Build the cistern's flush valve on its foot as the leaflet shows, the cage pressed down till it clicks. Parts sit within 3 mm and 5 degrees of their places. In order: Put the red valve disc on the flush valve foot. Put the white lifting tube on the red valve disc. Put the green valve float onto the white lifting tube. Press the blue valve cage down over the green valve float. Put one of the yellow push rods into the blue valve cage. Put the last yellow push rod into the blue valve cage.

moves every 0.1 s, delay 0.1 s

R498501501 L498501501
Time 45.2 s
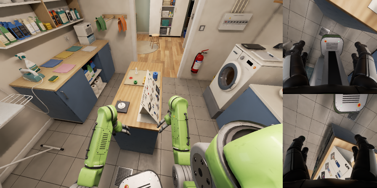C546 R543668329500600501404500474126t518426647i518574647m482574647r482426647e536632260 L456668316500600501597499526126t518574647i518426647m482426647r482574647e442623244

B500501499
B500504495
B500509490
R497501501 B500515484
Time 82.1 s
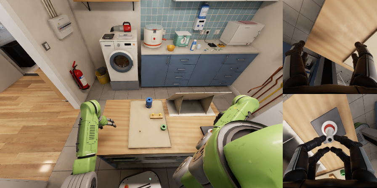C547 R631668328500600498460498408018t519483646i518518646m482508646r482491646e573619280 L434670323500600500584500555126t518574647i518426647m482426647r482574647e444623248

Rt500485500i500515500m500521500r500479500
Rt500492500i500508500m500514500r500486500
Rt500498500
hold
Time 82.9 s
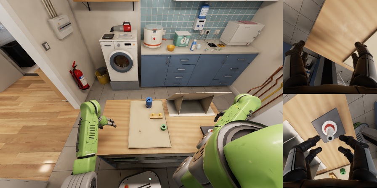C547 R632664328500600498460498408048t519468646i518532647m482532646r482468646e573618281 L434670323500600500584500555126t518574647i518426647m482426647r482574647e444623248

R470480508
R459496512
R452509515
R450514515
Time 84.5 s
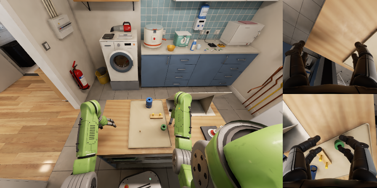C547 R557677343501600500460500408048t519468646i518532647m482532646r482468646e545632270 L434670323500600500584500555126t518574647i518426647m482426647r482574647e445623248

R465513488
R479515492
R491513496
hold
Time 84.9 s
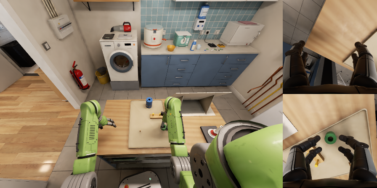C547 R544683339501600500460500408048t519468646i518532647m482532646r482468646e543636264 L434670323500600500584500555126t518574647i518426647m482426647r482574647e445623248

hold
hold
R500500499
R499504499
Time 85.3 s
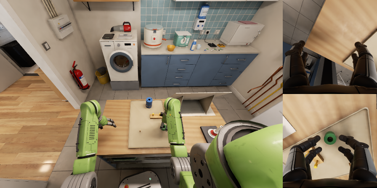C547 R544684339500600500460500408048t519468646i518532647m482532646r482468646e543636263 L434670323500600500584500555126t518574647i518426647m482426647r482574647e445623248

R499511499
R499517499
R499520499
R500519499
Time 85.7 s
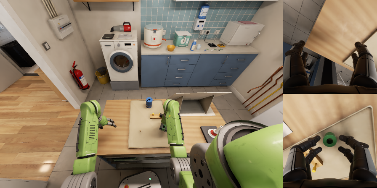C547 R543689339500600499460500408048t519468646i518532647m482532646r482468646e543638263 L434670323500600500584500555126t518574647i518426647m482426647r482574647e445623248

R500515498
R500509499
R500503499
hold
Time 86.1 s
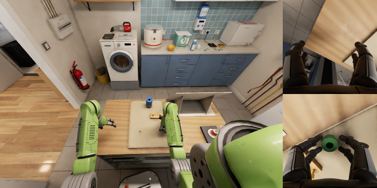C547 R543695339500600500460500408048t519468646i518532647m482532646r482468646e543640262 L434670323500600500584500555126t518574647i518426647m482426647r482574647e445623248

hold
hold
Rt500505500i500495500m500495500r500505500
hold
Rt500504500i500495500
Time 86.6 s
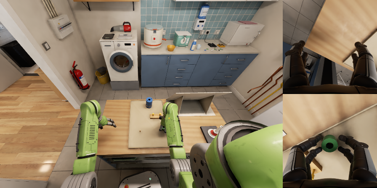C547 R543695339500600500460500408043t519471646i518530647m482530646r482470646e543640262 L434670323500600500584500555126t518574647i518426647m482426647r482574647e445623248

Rt500504500i500495500m500496500r500504500
Rt500504500i500495500m500496500r500504500
Rt500504500i500495500m500496500r500504500
Rt500504500i500495500m500496500r500504500
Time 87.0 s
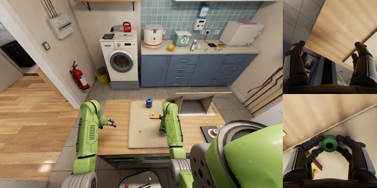C547 R543695339500600500460500408032t519476646i518524647m482525646r482475646e543640262 L434670323500600500584500555126t518574647i518426647m482426647r482574647e445623248

Rt500504500i500495500m500496500r500504500
Rt500504500i500495500m500496500r500504500
Rt500503499i500494498m500496499r500504499
Rt500509496i500485494m500486495r500514495
Rt500515494i500477490m500478491r500523491
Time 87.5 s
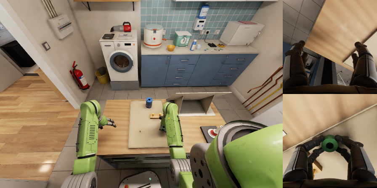C547 R543695339500600500460500408025t519479646i518520647m482522646r482478647e543640262 L434670323500600500584500555126t518574647i518426647m482426647r482574647e445623248

Rt500516494i500476490m500477491r500524490
hold
Rm500480492
Rt499511496i500481493m500484494r500520493
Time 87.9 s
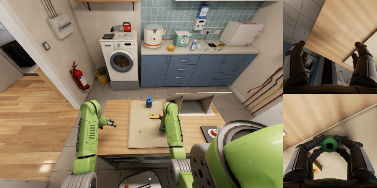C547 R543695339500600500460500408020t520482646i518518646m482519645r482480646e543640262 L434670323500600500584500555126t518574647i518426647m482426647r482574647e445623248

Rt499508497i500485494m500487495r500516494
R500494499
R501484499
R508474502
R520469506t499510496i500484494m500486495r500518493
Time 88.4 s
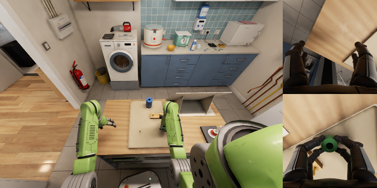C547 R544691339500600500460500408021t520481646i518518646m482519645r482479646e543639262 L434670323500600500584500555126t518574647i518426647m482426647r482574647e445623248

R533470509t499512495i500481492m500483494r500520492
R543474512t499513495i500479491m500481493r500523491
R549478511t499514494i501478490m501479491r501524490
R551479507
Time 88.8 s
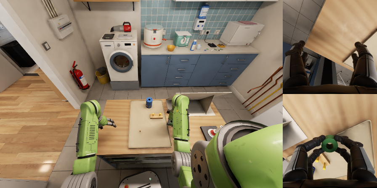C547 R558679343500600500460500408020t520482645i518518646m482519645r482480646e545635268 L434670323500600500584500555126t518574647i518426647m482426647r482574647e445623248

R551478500r501523491
R551477495t499511496i501481493m501483494r501519493
R550477491t498513495i501479491m501481493r501522491
R549478489i501478491m501480492r501524490
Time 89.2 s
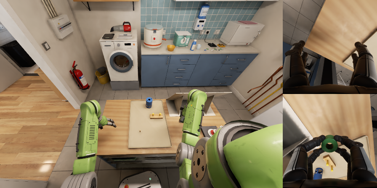C547 R579671343499600500460500408020t520482645i518518646m482519645r482480646e550629274 L434670323500600500584500555126t518574647i518426647m482426647r482574647e445623248

R549478487i501478491m501479492
R549478486i501478491m501479492r501523491
R548478484
R548477483501500499500
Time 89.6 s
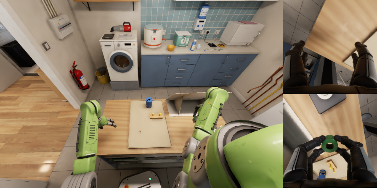C547 R599662338499600500460500408020t519482645i518518646m482519646r482480646e557622277 L434670323500600500584500555126t518574647i518426647m482426647r482574647e445623248

R548477482t499511496i501481493m501483494r501519493
R548478482t499513495i501479491m501481492r501522491
R546479483i501477490m501479491r501523490
R543480484i501477490m501479491r501523490
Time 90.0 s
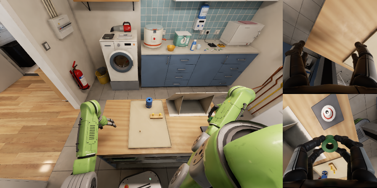C547 R619653331500600501460501408020t519482645i518518646m482519646r482480646e566615279 L434670323500600500584500555126t518574647i518426647m482426647r482574647e445623248

R535486487t499511496i501481493m501483494r501519493
R523498491t499513495i501479491m501481492r501522491
R511505495t499511496i501481493m501483494r501519493
Rt499509497i501485495m501486495r501516495
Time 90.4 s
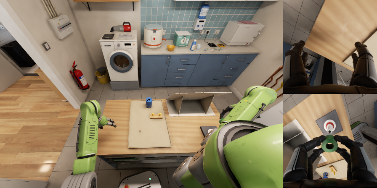C547 R632650327499600501460500408021t519481646i518518646m482519646r482480646e574609281 L434670323500600500584500555126t518574647i518426647m482426647r482574647e444623248

Ri501485495m501486495r501516495
Ri501485494m501486495r501516494
Ri501485495m501486495r501517494
Ri501485495m501486495r501517494
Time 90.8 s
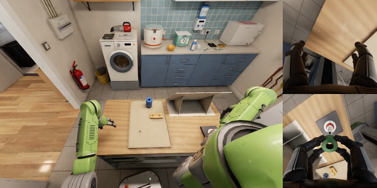C547 R633650327500600501460501408021t519481646i518518646m482519646r482479646e575610281 L434670323500600500584500555126t518574647i518426647m482426647r482574647e445623248

hold
R499499498i501485494m501486495r501517494
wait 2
R499499499
hold
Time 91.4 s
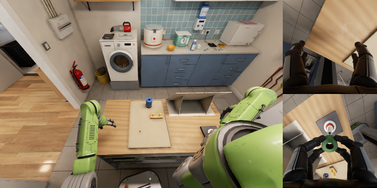C547 R633650327500600501460501408021t519481646i518518646m482519646r482479646e575610280 L434670323500600500584500555126t518574647i518426647m482426647r482574647e445623248

R500500499
R504506497500500501500
R508512495
R508517495
R505518496500500500500
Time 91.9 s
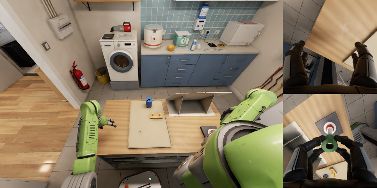C547 R635654326499600501460500408021t519481646i518518646m482519646r482479646e576611281 L434670323500600500584500555126t518574647i518426647m482426647r482574647e445623248

R502515497
R500510498
R499505499i501485495m501486495r501517494
R499502499i501485495m501486495r501517494
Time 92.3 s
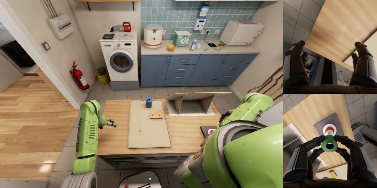C547 R636660325499600500460500408021t519481646i518518646m482519646r482479646e576615280 L434670323500600500584500555126t518574647i518426647m482426647r482574647e444623248

R499501499i501485495m501486495r501517494
R499502498i501485495m501486495r501517494
R499503498i501485495m501486495r501517494
R499503499i501485495m501486495r501517494
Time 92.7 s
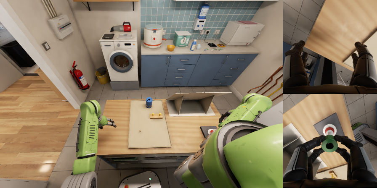C547 R636661325499600500460500408021t519481646i518518646m482519646r482479646e576616280 L434670323500600500584500555126t518574647i518426647m482426647r482574647e444623248

Ri501485495m501486495r501517494
Ri501485495m501486495r501517494
Ri501485495m501486495r501517494
Ri501485495m501486495r501517494
R499501498i501485495m501486495r501517494
R499508498i501485494m501486494r501517493
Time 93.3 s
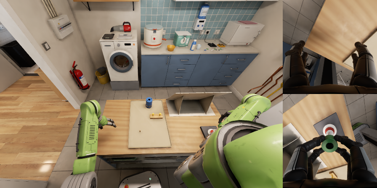C547 R636662325499600500460500408021t519481646i518518646m482519646r482479646e576617280 L434670323500600500584500555126t518574647i518426647m482426647r482574647e444623248

R499517499i501485494m501486494r501517493
R500523499i501485494m501486495r501517494
R499526499i501485494m501486495r501516494
R499525499i501485494m501486495r501516494
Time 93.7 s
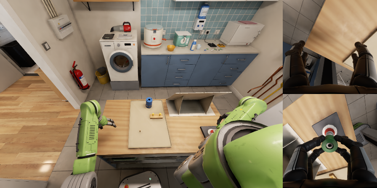C547 R636668326499600500460500408021t519481646i518518646m482520645r482480646e576620280 L434670323500600500584500555126t518574647i518426647m482426647r482574647e445623248

R499523499i501485494m501486495r501516494
R499516498i501485494m501486495r501516494
R499511498i501485495m501486495r501516494
Ri501485495m501486495r501516494
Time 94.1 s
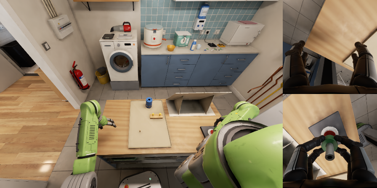C547 R636678325499600500460500408021t519481646i518518646m482520645r482480646e575624279 L434670323500600500584500555126t518574647i518426647m482426647r482574647e444623248

R499501499i501485494m501486495r501516494
Rt499510496i501484493m501484494r501518493
Rt499509497i501485494m501486495r501516494
Rt499507498i501489496m501489497r501513496
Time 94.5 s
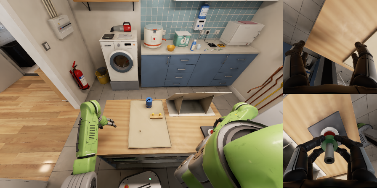C547 R636679325499600500460500408021t519481646i518518646m482520645r482480646e575625279 L434670323500600500584500555126t518574647i518426647m482426647r482574647e445623248

Rt500502499i500496499m500496499r500504499
Rt500499500i500500501m500501500r500499500
Rt500499500i500501500m500501500r500499500
Rt500498500i500502500m500502500r500499500
Rt500498500i500502500m500502500r500498500
Rt500494500i500507500m500506500r500494500
Rt499487500i500515500m500513500r500487500
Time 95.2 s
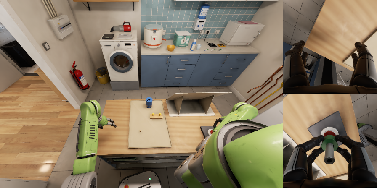C547 R636679325499600500460500408028t519478646i518522646m482523646r482476646e575625279 L434670323500600500584500555126t518574647i518426647m482426647r482574647e445623248

Rt499484500i500518499m500517500r500483500
Ri500513500m500512500r500488500
Rr500494500
hold
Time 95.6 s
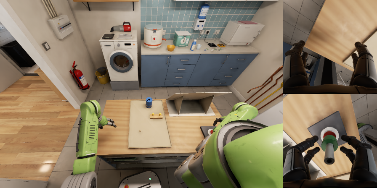C547 R636679325499600500460500408061t518462646i518539646m482538646r482461646e575625279 L434670323500600500584500555126t518574647i518426647m482426647r482574647e444623248

R500497499
R500489499
R499477499t500499501
R498463498
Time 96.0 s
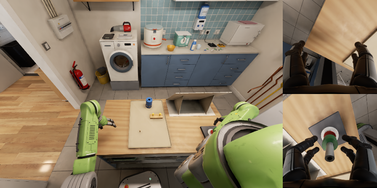C547 R636677325499600501460500408063t518461646i518540647m482539646r482460646e575624279 L434670323500600500584500555126t518574647i518426647m482426647r482574647e444623248

R496453499
R486453502
R473461506
R458478510499499501500
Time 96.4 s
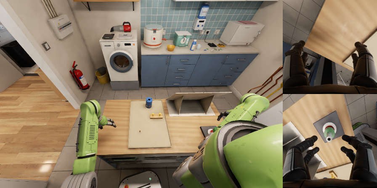C547 R632659326500600501460501408064t518460647i518540647m482539646r482460646e574617280 L434670323499600500584500555126t518574647i518426647m482426647r482574647e444623248

R449491512
R444499513500499501500
R444500513500499500500
R444500513
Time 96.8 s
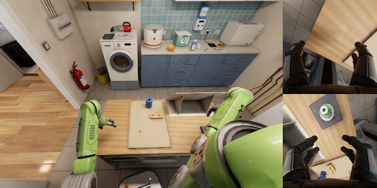C547 R612656331500600501461501408064t518460647i518540647m482539646r482460646e564616277 L434670323500600500584500555126t518574647i518426647m482426647r482574647e445623248

R444500513500499501500
R444500514
R444500514500499501500
R444500514500499501500
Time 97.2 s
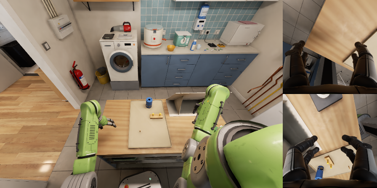C547 R590656338500600501462501407064t518460647i518540647m482539646r482460646e554618274 L434670323500600500584500555126t518574647i518426647m482426647r482574647e445623248

R443500513500499501500
R444500514500499501500
R445500515500499501500
R446501518500499501500
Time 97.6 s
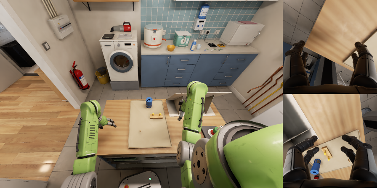C547 R567656344501600501464501407064t518460647i518540647m482539646r482460646e548620273 L434670323500600500584500555126t518574647i518426647m482426647r482574647e445623248

R448502521500499501500e490499516
R449503526500499501500e490494520 Le500500500
R452503529500499501500e489491524 Le500501500
R455504533501499501500e488495531
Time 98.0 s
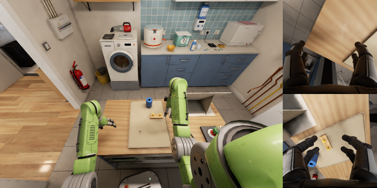C547 R546657353501600499465500406064t518460647i518540647m482539646r482460646e544620279 L434671323500600500584500555126t518574647i518426647m482426647r482574647e445623248

R459506538501499501500e487497534
R464508542501499501500
R468507546
R472508548502499501500
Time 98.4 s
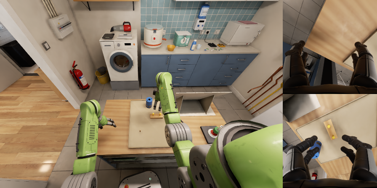C547 R530659369500600499467499406064t518460647i518540647m482539646r482460646e539616293 L434670323500600500583500555126t518574647i518426647m482426647r482574647e445623248

R475509549502499500500
R477509546502499500500
R480509542
R486511529
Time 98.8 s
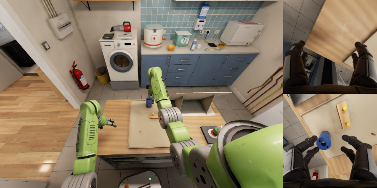C547 R520663389501600498468499405064t518460647i518540647m482539646r482460646e533612312 L434670323500600500584500555126t518574647i518426647m482426647r482574647e445623247

R493513515
R498510505
hold
hold
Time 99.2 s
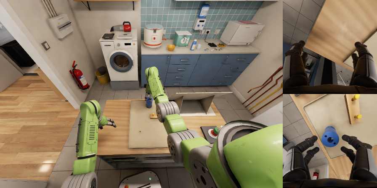C547 R517668395500600499468500405064t518460647i518540647m482539646r482460646e531610319 L434670322500600500584500555126t518574647i518426647m482426647r482574647e445623247

R500499499
R500500499
R499506498
R499513496
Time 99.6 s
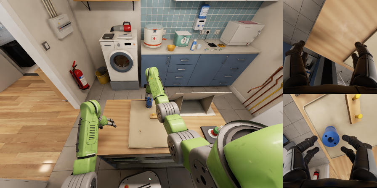C547 R517668395500600500468500405064t518460647i518540647m482539646r482460646e531610319 L434670323500600500584500555126t518574647i518426647m482426647r482574647e445623247

R499518496
R500519497
R500515499
R500511499
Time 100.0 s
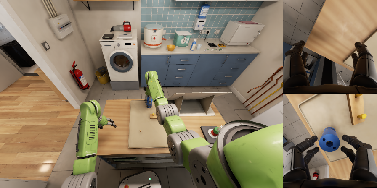C547 R517676394500600500468500405064t518460647i518540647m482539646r482460646e531613318 L434670323500600500584500555126t518574647i518426647m482426647r482574647e445623247

R500506499
hold
hold
hold
hold
